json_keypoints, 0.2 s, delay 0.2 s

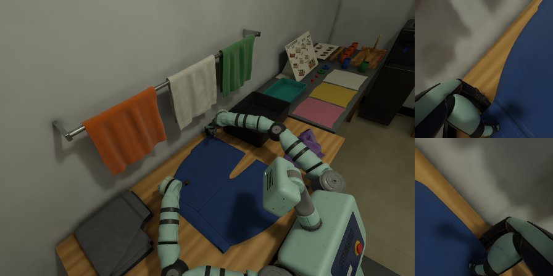R 848 -250 793, -1 0 -100, 100 -3 -1, 24, tips 12 18 104, 18 55 105, 4 55 105. L 746 194 795, 0 0 -100, -100 3 0, 24, tips 13 -18 105, 18 -55 106, 4 -55 106. Base. Camera 202 426 1644, 52 -52 -68, -76 -65 -9
{"right": {"points": [849.0, -249.7, 912.8, 826.2, -248.9, 792.9, 870.4, -250.3, 792.6], "thumb": [12.4, 18.0, 104.1], "index": [17.6, 54.6, 105.5], "middle": [3.7, 55.1, 105.4]}, "left": {"points": [746.0, 194.0, 914.7, 723.5, 194.7, 794.8, 767.8, 193.4, 794.6], "thumb": [12.7, -18.1, 104.7], "index": [17.7, -55.0, 106.0], "middle": [3.7, -55.0, 105.6]}, "base": [0.0, 0.0, 0.000]}

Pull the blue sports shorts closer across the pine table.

{"right": {"points": [845.2, -249.9, 908.1, 829.0, -249.6, 788.1, 860.4, -250.6, 788.0], "thumb": [12.3, 22.6, 104.1], "index": [17.7, 45.5, 105.6], "middle": [3.7, 46.6, 105.5]}, "left": {"points": [742.2, 193.7, 912.8, 728.7, 194.2, 792.8, 755.3, 193.4, 792.7], "thumb": [12.7, -26.2, 104.3], "index": [17.8, -42.9, 105.3], "middle": [3.7, -45.5, 105.2]}, "base": [0.2, 0.1, 0.000]}
